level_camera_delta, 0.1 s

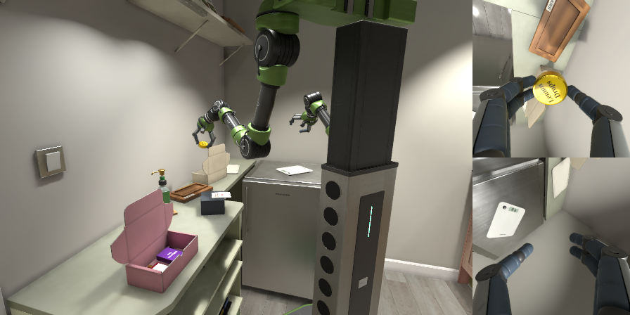R 360 180 1578, -40 49 77, -73 -69 7, 57, tips 0 -37 145, 12 36 146, -12 37 146. L -182 252 1434, -18 92 33, -96 -24 13, 46, tips 0 31 145, 12 -31 147, -12 -32 147. Base. Camera 540, 0 23 97, 100 0 0

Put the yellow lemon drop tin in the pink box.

R499500501500500500501t500500500i500500500m500500500 L500500501500500500485t500491498i500509498m500507499 B482524558
